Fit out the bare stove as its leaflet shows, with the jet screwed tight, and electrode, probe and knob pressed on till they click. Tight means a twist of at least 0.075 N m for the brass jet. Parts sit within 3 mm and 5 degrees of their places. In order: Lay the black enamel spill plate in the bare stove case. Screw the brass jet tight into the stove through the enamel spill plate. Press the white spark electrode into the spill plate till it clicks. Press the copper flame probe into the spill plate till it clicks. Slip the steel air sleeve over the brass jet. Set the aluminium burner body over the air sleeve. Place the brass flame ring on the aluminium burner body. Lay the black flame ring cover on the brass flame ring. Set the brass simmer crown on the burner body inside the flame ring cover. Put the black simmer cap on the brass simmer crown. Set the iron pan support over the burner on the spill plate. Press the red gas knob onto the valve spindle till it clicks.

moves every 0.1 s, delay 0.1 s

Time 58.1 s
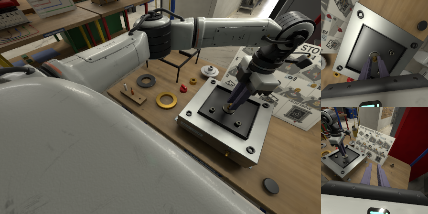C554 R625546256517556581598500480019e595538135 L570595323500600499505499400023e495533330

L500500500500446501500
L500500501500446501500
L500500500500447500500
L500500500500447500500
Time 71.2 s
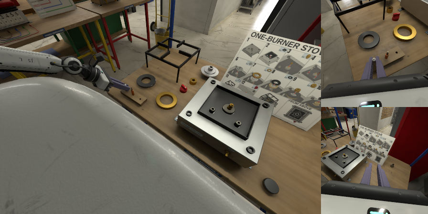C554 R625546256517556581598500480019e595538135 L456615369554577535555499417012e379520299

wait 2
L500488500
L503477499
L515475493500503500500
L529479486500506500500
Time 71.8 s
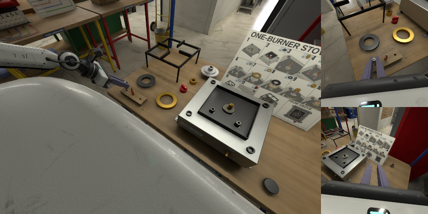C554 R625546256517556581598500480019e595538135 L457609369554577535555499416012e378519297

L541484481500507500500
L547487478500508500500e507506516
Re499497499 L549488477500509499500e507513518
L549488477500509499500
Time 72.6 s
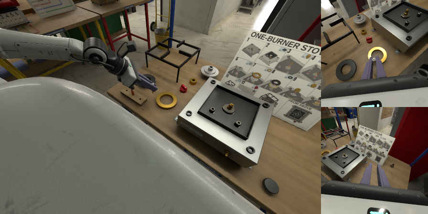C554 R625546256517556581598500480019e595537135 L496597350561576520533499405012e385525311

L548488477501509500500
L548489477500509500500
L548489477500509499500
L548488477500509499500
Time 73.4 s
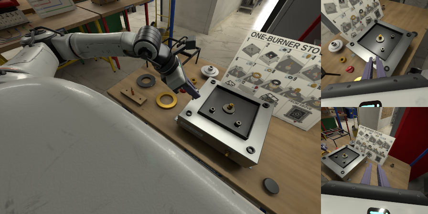C554 R625546256517556581598500480019e595537135 L538586330564576504507499400012e418544338

L541492480500508499500
L533496484500506499500
L520506490
L508514496500501499500
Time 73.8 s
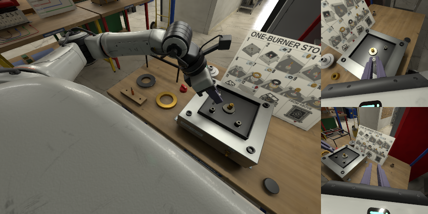C554 R625546256517556581598500480019e595537135 L554584321565576497496499400012e438547343

L502511499500501499500
hold
hold
hold
hold
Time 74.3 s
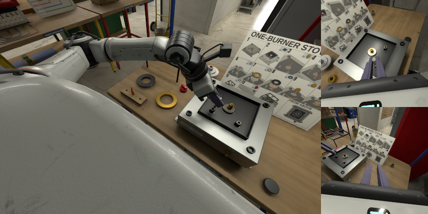C554 R625546256517556581598500480019e595537135 L555588321565576496495499400012e440549343

hold
L500500500500500501500
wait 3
L500501500
L499503500
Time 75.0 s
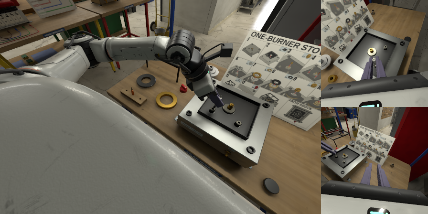C554 R625546256517556581598500480019e595537135 L555588321564576496495499400012e440549343

L498505499
L499505499
L500505500
L500506500
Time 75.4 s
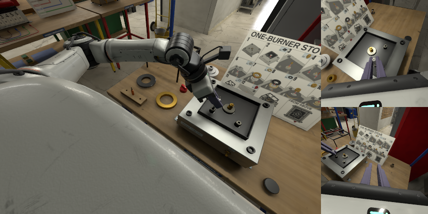C554 R625546256517556581598500480019e595537135 L555589321564576496495499400012e440550343

L499506500
L499507500
L500507500
L500505500
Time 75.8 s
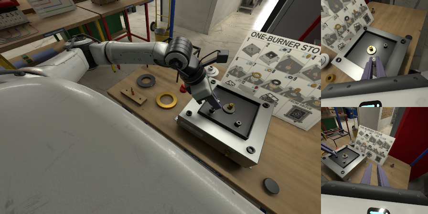C554 R625546256517556581598500480019e595537135 L554592321565576497495499400012e439551342

L500504500
hold
hold
L500504500
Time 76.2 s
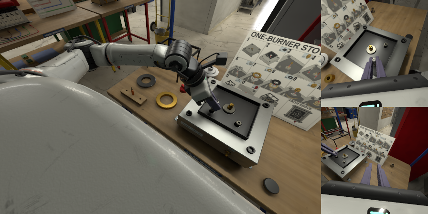C554 R625546256517556581598500480019e595537135 L554593321565576497495499400012e439552342

L500507500
L500509500
L500511500
L500513500
L500513500
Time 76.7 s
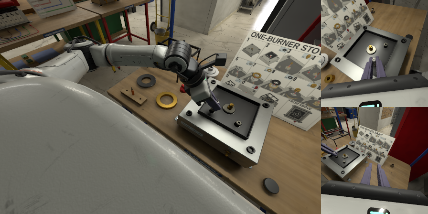C554 R625546256517556581598500480019e595537135 L555593321565576497495500400012e439552342

L500513500
hold
L500510500
L500507500
L500504500
L500501500
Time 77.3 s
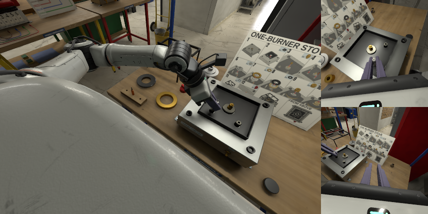C554 R625546256517556581598500480019e595537135 L555593321565576497495500400012e439552342

L500500500
L500499500
hold
L500498500
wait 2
L500499500500500500519
L500500500
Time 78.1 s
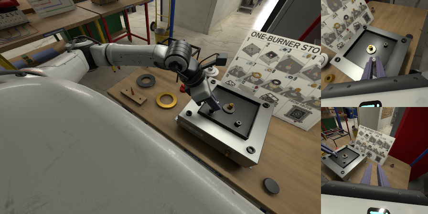C554 R625546256517556581598500480019e595537135 L554593321565576497495500400012e439552342

hold
hold
hold
hold
hold
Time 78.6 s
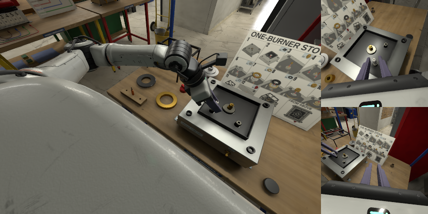C554 R625546256517556581598500480019e595537135 L554593321565576497495500400031e439552342

L497490500
L493479500
L489471501
L485469503500499500512
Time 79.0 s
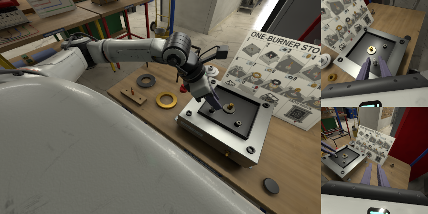C554 R625546256517556581598500480019e595537135 L552587321565576497495500400031e438550342

L477472506500498500500
L469477510500497500500e467483495
L460485515500496499500e454484488
L455493518500494498500e443487480
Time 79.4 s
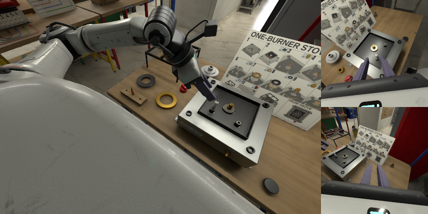C554 R625546256517556581598500480019e595537135 L541576324565576500499500400043e428544342

L452497519500494498500e442485473
L451498519500494499500e444481467
L451500519500494499500
L451504519500493498500
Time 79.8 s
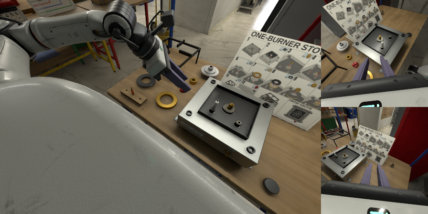C554 R625546256517556581598500480019e595537135 L520574333567574506509500400043e403536331

L452508519500493498500
L452511519500494499500
L453514519500494499500
L453516519500494499500e480483458
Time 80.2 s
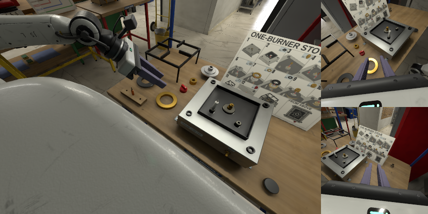C554 R625546256516556581598500480019e595537135 L499578341568572513518500402043e384525310

L453518519500494499500e484490462
L454519518501494498500e488495466
L455521517501494499500
L455522517500494499500
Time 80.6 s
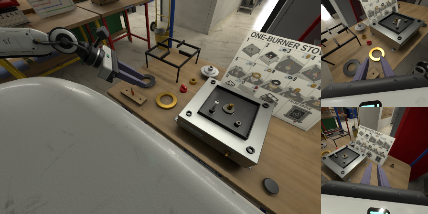C554 R625547256517556581598500480019e595537135 L479586349569570519527500404043e376520293

L457523517500495499500
L461521515501495499500
L469517512500496500500
L478512508500497500500
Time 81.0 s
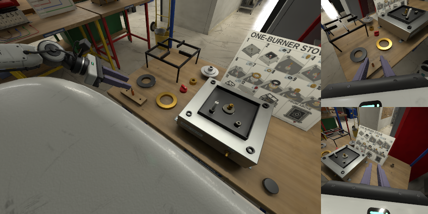C554 R625547256517556581598500480019e595537135 L462596356569568525535499406043e373522284

L489506504
hold
hold
hold
